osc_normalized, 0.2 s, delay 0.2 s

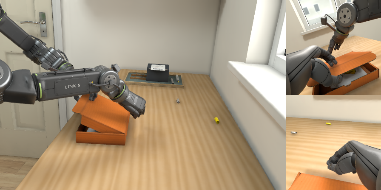R 680 10 68, -1 64 -77, 97 -19 -17, 0, tips 12 35 104, 20 41 105, 5 41 105, -8 35 51, -18 34 45. L 506 21 100, 27 -47 -84, -95 2 -31, 31, tips 12 -17 104, 19 -59 105, 6 -63 106, -8 -34 53, -18 -33 48. Base. Camera 675 -834 443, 3 94 -35, 100 -2 5

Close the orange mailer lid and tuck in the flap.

[-0.007, -0.013, -0.061, 0.001, 0.002, -0.012, 1.00, 0.000, 0.000, 0.000, 0.000, 0.000, 0.000, 0.000, 0.000, 0.000, 0.000, 0.000, 0.000, 0.000, 0.000, 0.000, -0.005, 0.001, -0.007, 0.000, -0.003, -0.029, 0.20, -0.004, 0.015, 0.003, 0.004, -0.022, 0.000, 0.000, -0.022, 0.001, 0.000, 0.000, 0.006, 0.000, 0.000, 0.000, 0.000, 0.000, 0.000]
